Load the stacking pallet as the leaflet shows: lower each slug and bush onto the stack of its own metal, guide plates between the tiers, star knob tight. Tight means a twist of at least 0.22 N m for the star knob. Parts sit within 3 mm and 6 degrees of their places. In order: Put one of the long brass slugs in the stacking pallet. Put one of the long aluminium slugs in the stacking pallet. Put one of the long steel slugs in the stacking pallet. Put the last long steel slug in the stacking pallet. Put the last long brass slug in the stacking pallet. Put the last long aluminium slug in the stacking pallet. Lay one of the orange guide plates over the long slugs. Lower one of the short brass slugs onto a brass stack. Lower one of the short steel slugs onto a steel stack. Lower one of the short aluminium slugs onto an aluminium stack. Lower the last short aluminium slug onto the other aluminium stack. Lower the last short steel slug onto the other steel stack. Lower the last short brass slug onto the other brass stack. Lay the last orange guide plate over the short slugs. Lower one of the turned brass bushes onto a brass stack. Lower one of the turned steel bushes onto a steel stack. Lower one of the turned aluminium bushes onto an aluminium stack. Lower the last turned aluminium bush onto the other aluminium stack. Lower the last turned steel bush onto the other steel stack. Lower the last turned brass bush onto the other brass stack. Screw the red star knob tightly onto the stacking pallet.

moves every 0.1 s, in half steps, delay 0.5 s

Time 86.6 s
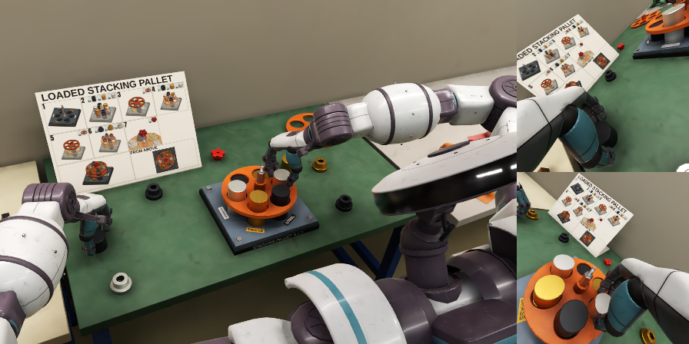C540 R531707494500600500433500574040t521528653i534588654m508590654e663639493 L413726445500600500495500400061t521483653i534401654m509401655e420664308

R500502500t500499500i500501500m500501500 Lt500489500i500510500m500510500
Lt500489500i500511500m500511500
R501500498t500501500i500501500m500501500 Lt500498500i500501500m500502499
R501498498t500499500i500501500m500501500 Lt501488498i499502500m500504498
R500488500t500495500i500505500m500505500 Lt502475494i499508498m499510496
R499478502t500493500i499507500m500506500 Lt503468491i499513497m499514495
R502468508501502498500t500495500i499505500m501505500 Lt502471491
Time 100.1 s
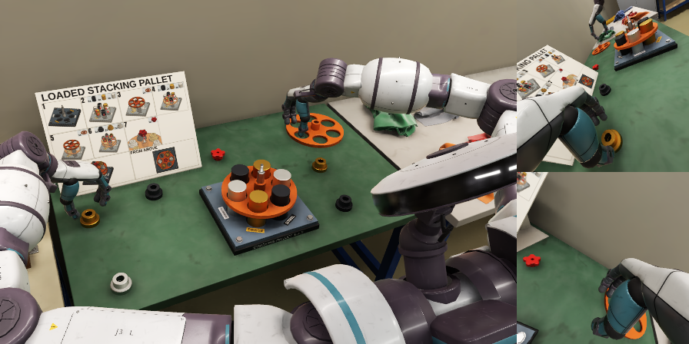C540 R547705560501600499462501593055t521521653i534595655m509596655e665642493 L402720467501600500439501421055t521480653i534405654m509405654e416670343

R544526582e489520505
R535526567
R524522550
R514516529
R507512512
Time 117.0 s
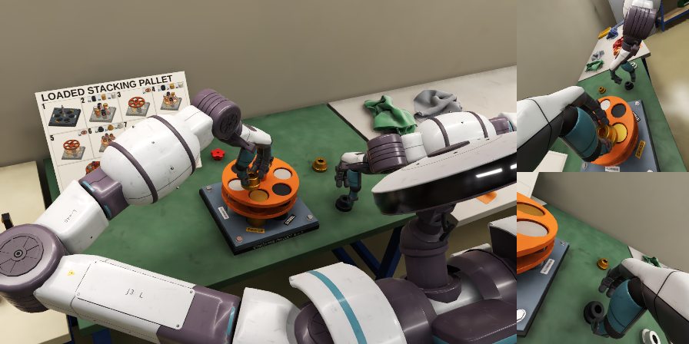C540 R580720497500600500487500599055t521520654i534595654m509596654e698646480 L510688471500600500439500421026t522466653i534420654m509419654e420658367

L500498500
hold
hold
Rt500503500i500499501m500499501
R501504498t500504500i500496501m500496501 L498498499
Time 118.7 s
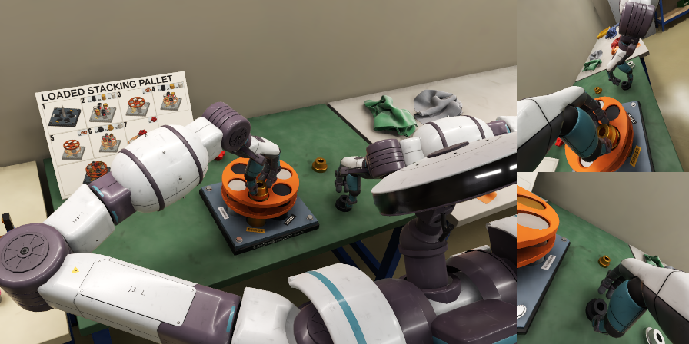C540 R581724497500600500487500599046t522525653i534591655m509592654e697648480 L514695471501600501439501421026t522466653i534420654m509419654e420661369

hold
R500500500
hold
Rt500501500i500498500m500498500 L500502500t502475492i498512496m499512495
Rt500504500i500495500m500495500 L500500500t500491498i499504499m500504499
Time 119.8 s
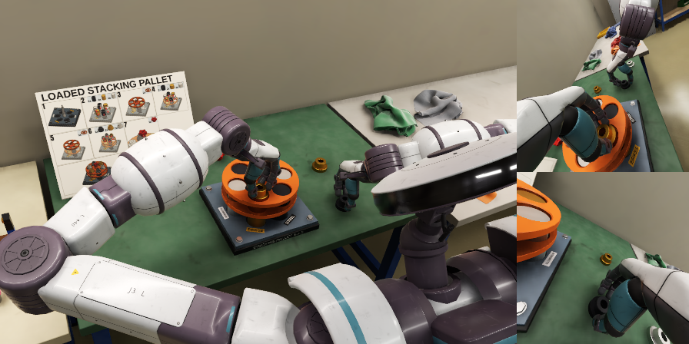C540 R581727497500600500487500599038t522529653i534587655m509587654e697650480 L514697471501600501439501421028t522467653i534419654m509418655e420662369

Rt503530490i498487495m499486494 L500476500t500508500i499491500m500491499
Rt503532489i498485495m499484494 L495464497t500506500i499494500m500494500
R500498500t503533489i498484495m499484494 L487454491t500502500m500498500e499474490
R500488500t503532489 L464458474499498502500
R500476500 L441470458500496500500
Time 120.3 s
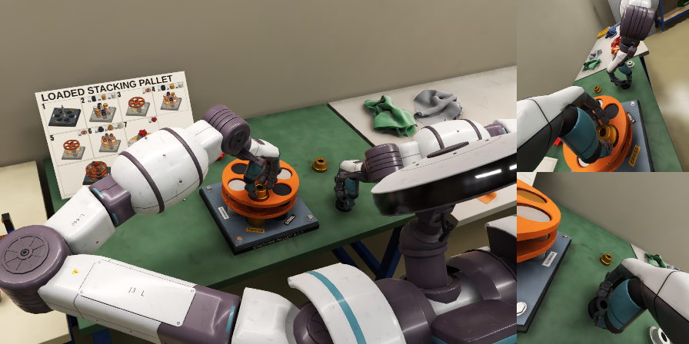C540 R581727497500600500487500599029t521533653i534581655m509582654e697650480 L514696471501600501439501421033t522469653i534416654m509415655e420662369

R497454498 L422486443498494499500
R490432493e498462496 L410496437498494499500
R476414489e479446503 L408508436500494500500
R458406484500498500500 L408518436500494500500
R441412477498496499500 L410528437499494502500e503508384
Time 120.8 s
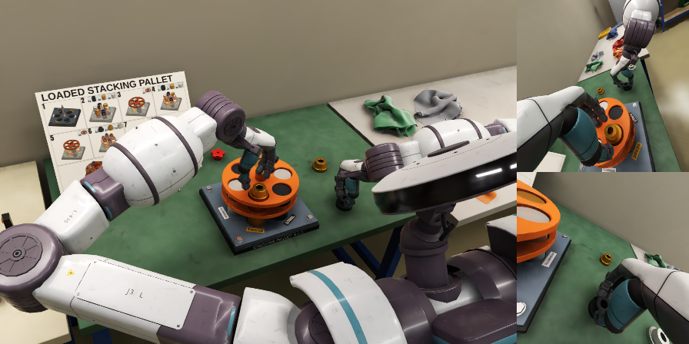C540 R581725497500600500487500599026t522535653i534580654m509582654e697649480 L506685466500600501440501420046t522475653i533409654m509409654e418658361

R428422474499496497500 L411534438497494501500e509504388
R417434469501496498500 L413540440498494499500e514504392
R410446466500496500500 L412544441
R403462462500494500500 L415548441499496502500
R401474461e388462524 L418550443499494502500
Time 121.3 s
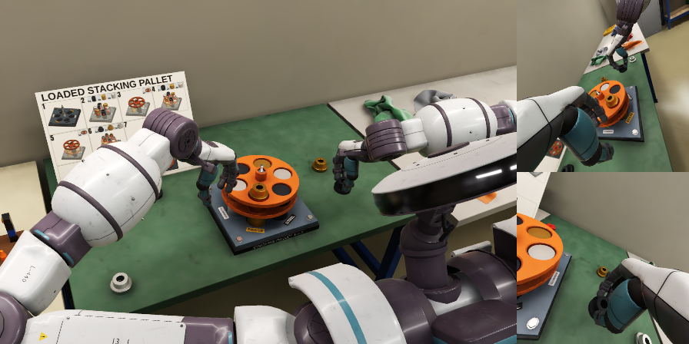C540 R572704494500600500486500599026t522535653i534580654m509582654e690637482 L482688449501600501445501417046t522475653i533409654m509409654e416660330

R403488462500496500500e387468518 L420552444500494500500
R410494466500494500500e396478512 L418554443500494500500
R428502471e417490509 L421554445500494500500
R447506479e438496507 L428552450499494502500
R472510488501498503500e466504504 L438546459
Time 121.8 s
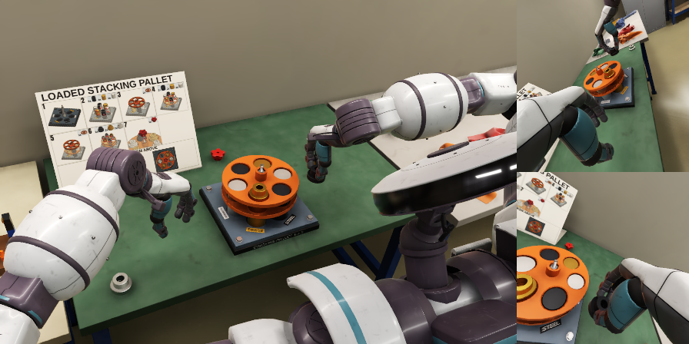C540 R548692485500600500482500598026t522535653i534580654m508582654e663625489 L459701433501600501449501414046t522475653i533409654m509409654e422661302

R489512495e489504502 L453538469499498502500
R500508500 L473528482500498500500
R502504501 L491520492
hold
hold
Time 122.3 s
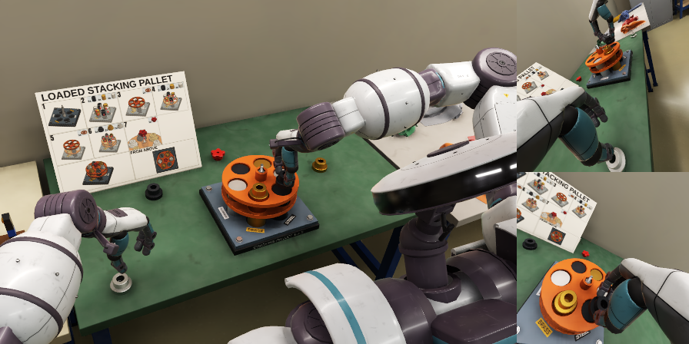C540 R531692478501600500479500598026t522535653i534580654m508582654e644622491 L440714419501600501453501412046t522475653i533409654m509409654e428660287

L500500500
hold
hold
R498500499 L498504499
L498508499
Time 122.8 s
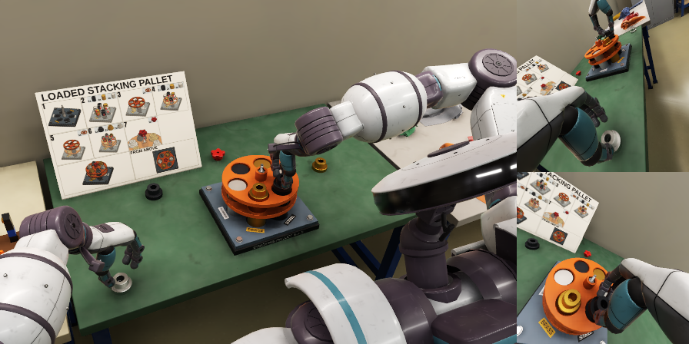C540 R530694478500600500479500598026t522535653i534580654m508582654e643623492 L435719416501600500453501411046t522475653i533409654m509409654e430660283

R498502499 L498510499
R498502499 L498510499
R500504500 L500510500
R500504500 L500510500
R500506500 L500510500
R500506500 L500510500
R500506500 L501510498
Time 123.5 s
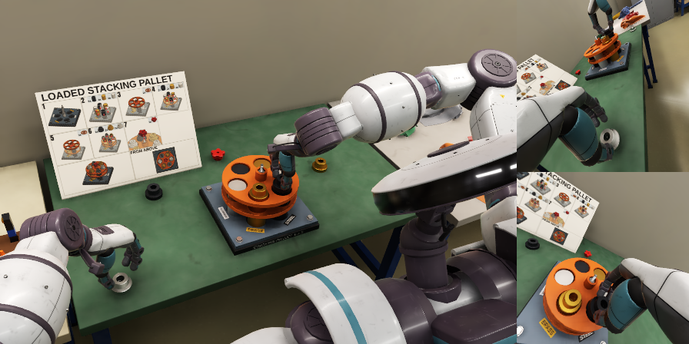C540 R530695478500600500479500598026t522535653i534580654m508582654e642623492 L435722416501600500453501412046t522475653i533409654m509409654e430660283

R501506498 L501510498
R501506498 L500510500
R500504500 L500508500
L500506500
R500502500
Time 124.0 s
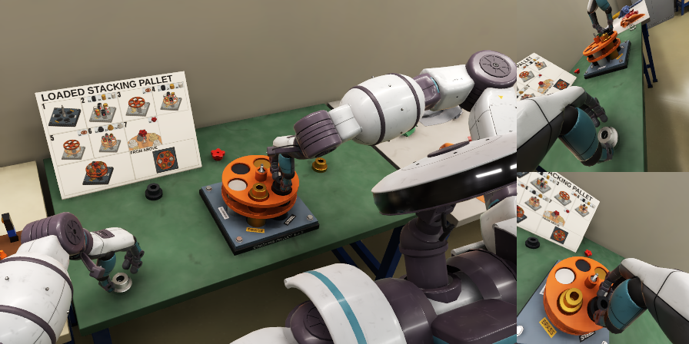C540 R530697478500600500479500598026t522535653i534580654m508582654e642624492 L435724416501600500453501412046t522475653i533409654m509409654e430660283

hold
Rt502531489
Rt501524493i498488497m500488496 Lt500498500i500501500m500502500
Rt500508498i499496499m500496499 Lt500494500i500505500m500505500
Rt500499500i500501500m500501500 Lt500491500i500508500m500508500
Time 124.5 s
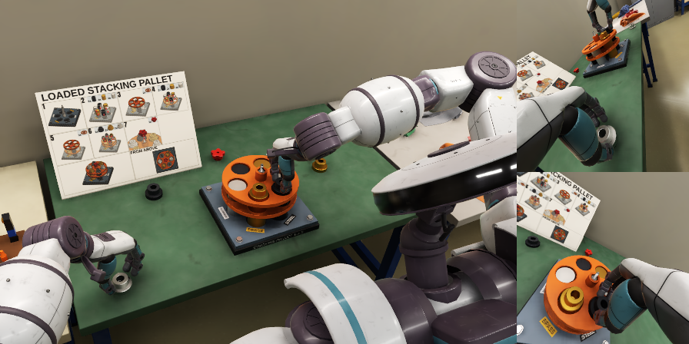C540 R530698478500600500479500598026t522535653i534580654m508582654e642625493 L435726416501600500453501411046t522475653i533409654m509409654e430660283

R500500500 Lt500489500i500510500m500510500
Ri500501500m500501500 Lt500497500i500511500m500511500
R500498500t500499500 Lt500497499i500501500m500501499
R500496500t500498500i500503500m500503500 Lt501484495i499504498m499506496
R500486500t500493500i500507500m500507500 Lt503469490i498508496m499509494
R500478500t500492500i500509500m500509500 Lt503469490i498512496m499513495
R506468502t500494500i500506500m500505500 Lt503470490i498515495m500516494
R516466506 L500498500m500517494
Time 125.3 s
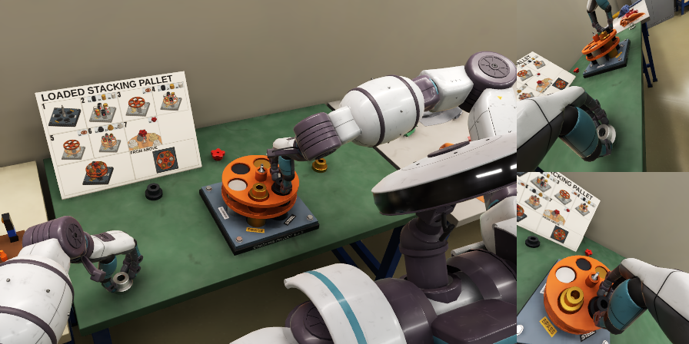C540 R530698478500600500479500598030t522533653i534583655m508584655e642624493 L435726416501600501453501412029t522469654i534420655m509419655e430660283

R540474512500498500500 L500490500t501477493i499513497m500514496
R564490519498496499500 L503482502t501480494i499510497m499512496
R588504527498496499500e605514486 L514472512i499510498
R602514532500494500500m501500500e623524478 L527464525
R606522532500494500500e629536473 L541456539t502476493i498511497m500513495
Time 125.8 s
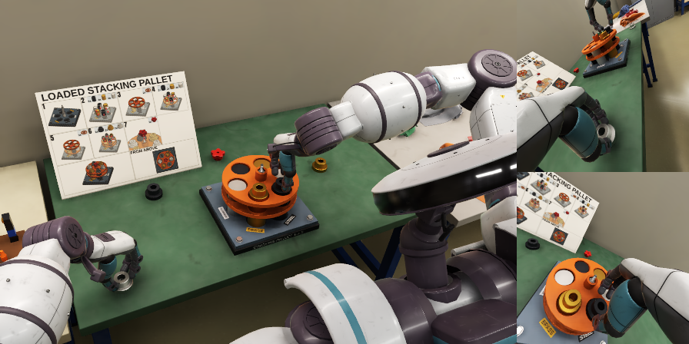C540 R531692478500600500479500598046t522525653i534591655m508592655e644622491 L435726416501600500453501412026t522464652i533418654m509417654e430660283

R606526532500494500500e629544466 L552452552t502473491i498513496m500515494
R605528534e627542457 L558448560t503470490i498515495m500516494
R603528533500496500500 L563446564
R604528531500494500500 L568448564
R606530532498494499500 L568448564
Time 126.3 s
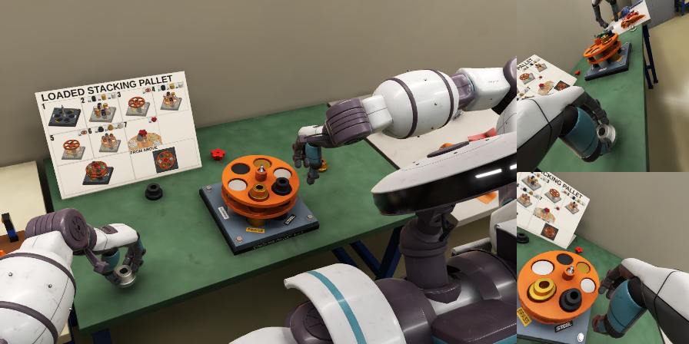C540 R551692484500600500474500597047t522524653i534591655m509592655e673627487 L438720419501600501454501411026t522465652i534419654m508417654e428660287

R605528534500494500500e613552421 L567450566
R603530533500494500500e605546414 L567452566
R603532530500496500500 L567454566e482494599
R602532532500496500500 L568456567e487486602
R602538532501496498500 L572460569
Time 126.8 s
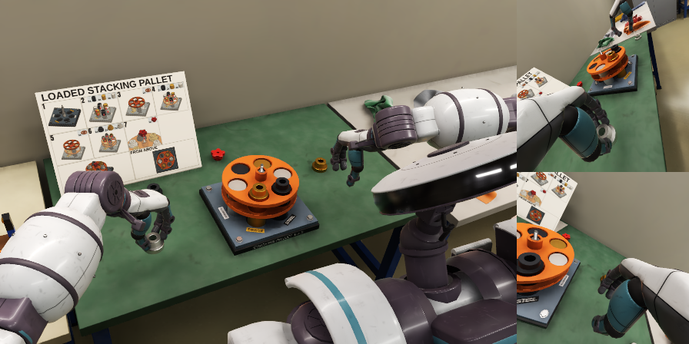C540 R580699493500600500469500595047t522524653i534591655m509592655e707641472 L455706436501600500454501411026t522465653i535420654m509417654e421662306

R598542529500496500500 L570466571
R580546524500496500500 L570474571
R560544518500496500500 L572480572e506488607
R534538511 L569492570e510488600
R514526504 L565502565e512494590
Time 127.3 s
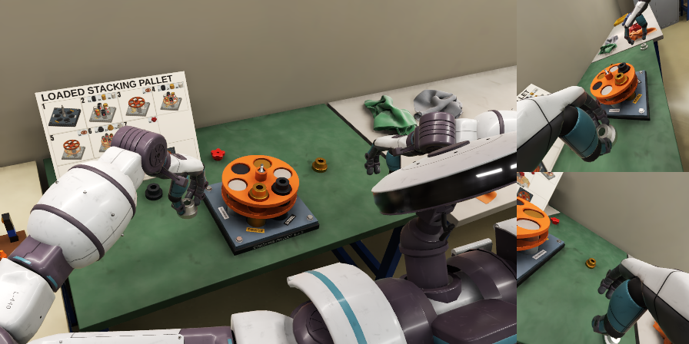C540 R607708501500600500465500594047t522524653i534591655m509592655e732654448 L474693454501600500454501411026t522465653i535420654m509417654e416661333

R502512501 L552510552e513498571
R498504499 L538514537
L521514519
L508516506
L502512501
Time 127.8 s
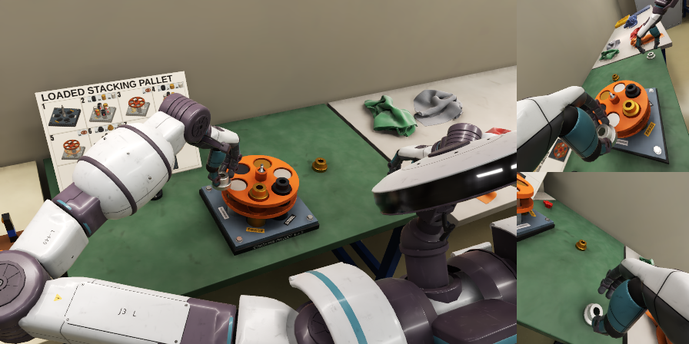C540 R624719506500600499462501592047t522524653i534591655m509592655e740662435 L493688473501600500454500411026t522465653i535420654m509417654e418659361

L500506500
L500502500
hold
hold
hold
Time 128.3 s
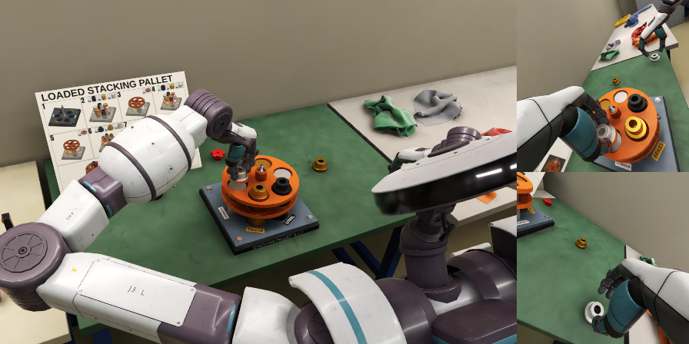C540 R624720506500600500462500592047t522524653i534591655m509592655e740662435 L500692480501600500454501411026t522465653i535420654m509417654e420660368

R500502500 L498500499
R501506498 L497502498
R499510497
R501512496 L498504499
R499512497 L500508500
R501510498 L500508500
R500510500 L500508500
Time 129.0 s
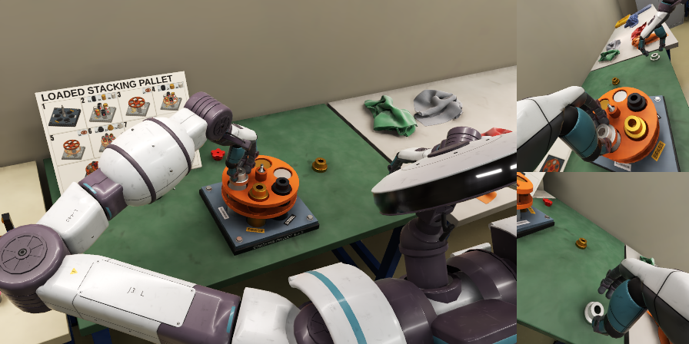C540 R624720506500600500462500592047t522524653i534591655m509592655e740662435 L500693480501600501454501411026t522465653i535420654m509417654e420660367

R500512500 L500508500
R500512500 L500508500
R500510500 L500506500
R500510500 L501506498
R500510500 L500508500
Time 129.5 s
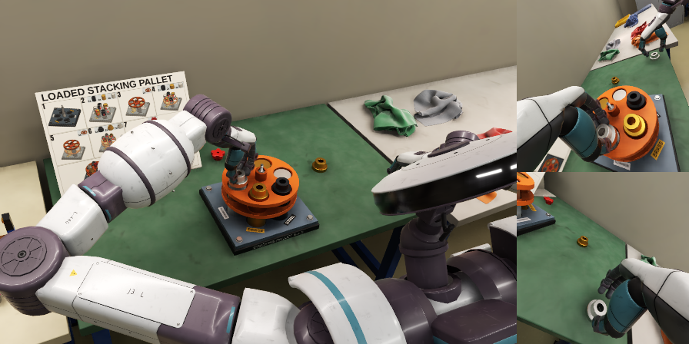C540 R624723505500600500462500592047t522524653i534591655m509592655e740663435 L499694480501600501454501411026t522465653i535420654m509417654e419661367

R500508500 L500506500
hold
hold
hold
Rt500503500i500496500m500496500 Lt502484496i498507498m499508497
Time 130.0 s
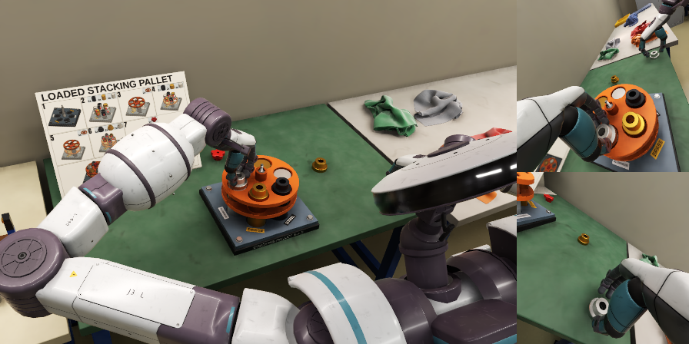C540 R624726505500600500462501592047t522524653i534591655m509592655e740663435 L500697480501600501454501411026t522465653i535420654m509417654e419662367

Rt500507500i500493500m500492500 Lt499500500i500501500m500501500
Rt500510500i500490500m500490500 L498500499t500501500i500499500m500499500
Rt500511500i500489500m500489500
Rt500510500i500495500m500494500 L499500502t500500499i500499500m500499500
Rt500497500i500495500m500500499 L499496502i500499500m500499500
Rt501511497i499495498m499493497 L500488500t500504500i500495500m500495500
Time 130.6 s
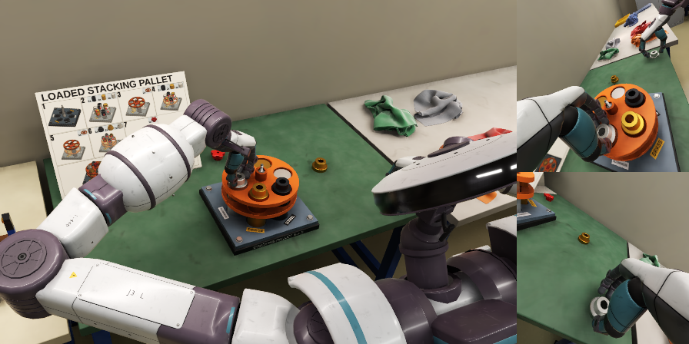C540 R624727505500600500462500592041t522527653i534588655m509588655e740663435 L500697480501600501454501411027t522466653i534419654m509417654e419662367

Rt502524492i498489496m499486494 L500476500t500509501i499490500m500491500
Rt503530490i498488495m499485494 L497462501i499492500m500493500
R500498500t502524493i498490497m499488496 L493454503t500505500m500497500e502474504
R500492500 L477462506t500501500m500501500e501478498
R497482498 L456482512
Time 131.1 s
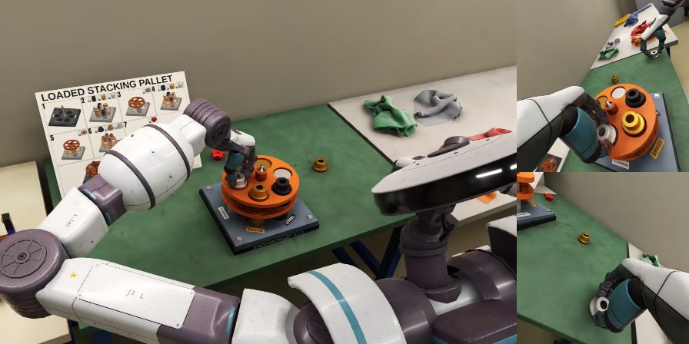C540 R624727505500600500462500592029t522531654i534579655m509582655e740663435 L499696480501600501454501411032t521468652i535417654m509414655e419662367

R482472498t501522493 L433508521
R463464497 L416526526
R441458494500498500500t501524493i499489497m500487495 L407540527
R423450492t502527492i498487496m500485494 L406548529
R413448490500498500500t502530490i498485495m500484493e441456581 L406554529e498518489
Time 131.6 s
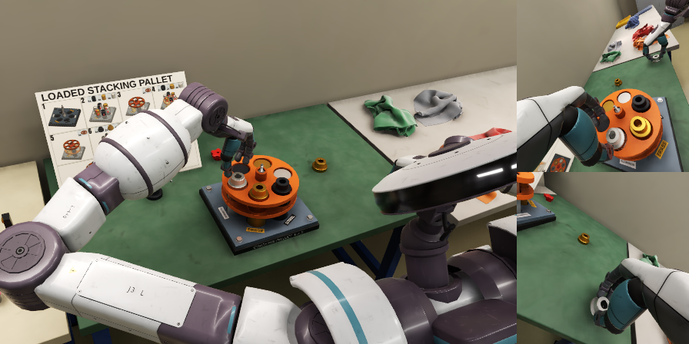C540 R624725505500600500462500593026t522534653i534579654m508581655e740663435 L494687481501600501453501411047t521476653i534409654m509409655e419658366

R408448490500496500500t503532489m499483493e433448583 L407556527e498516492
R407448488e427448581 L409556528e499518497
R405450487500498500500e421452579 L410556527e501518503
R404450489500498500500e415448573 L413556526
R404452489500496500500 L418554525
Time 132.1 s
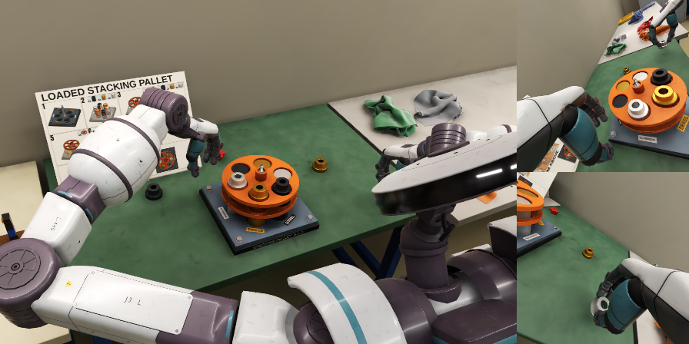C540 R607714503500600500461500592026t522534653i534579654m509581655e730656450 L470697489501600500453501412047t521476653i534409654m509409655e418664362

R402454488 L433548521
R402456488500496500500 L450538514
R402460488e405450549 L473526508
R401464487e401450544 L489518505
R398472487502496501500e396462541
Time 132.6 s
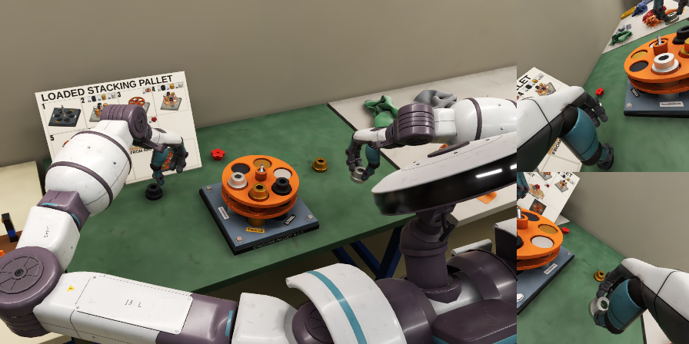C540 R582700501500600500458500591025t522534653i534579654m508581655e709642471 L447712496501600500453501412047t521476653i534409654m509409655e419669363

R396482486e398472538 L500504500
R400492488499496502500e395478531
R407502488e401484526
R425510491
R445514492502498501500
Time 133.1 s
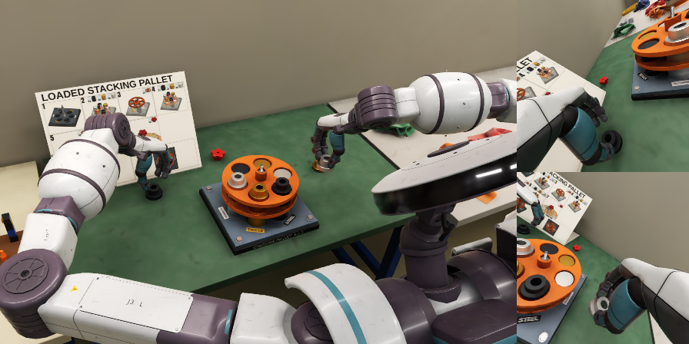C540 R555690497501600500456500590025t522534653i534579654m508581655e682630484 L439719498501600500453501412047t521476653i534409654m509409655e419672364

R471516497
R488516499
R500510500
R500506500
R500502500
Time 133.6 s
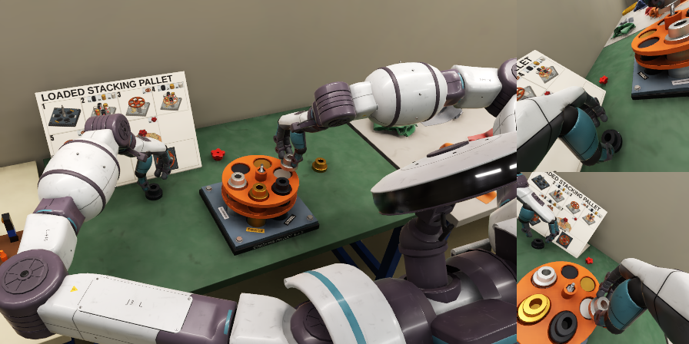C540 R532691495501600500454501589025t522534653i534579654m508581655e658626491 L439720498501600500454501411047t521476653i534409654m509409655e419672364

hold
hold
hold
L498502499
R501500498 L498506499
